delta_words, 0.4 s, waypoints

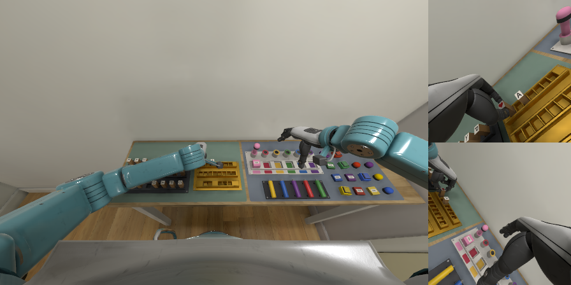R 272 423 283, 1 100 0, -29 0 96, 96, tips 15 -12 123, 21 106 124, 4 106 125. L -52 561 328, 0 100 0, 1 0 -100, 3, tips 16 -35 124, 16 -60 125, 7 -45 63. Base. Head 0 53. Camera 624, 0 80 61, 100 0 0

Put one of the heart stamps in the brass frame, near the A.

L down 11 tipaway 0 close 3t502488496i502511496m500501500 B500500500
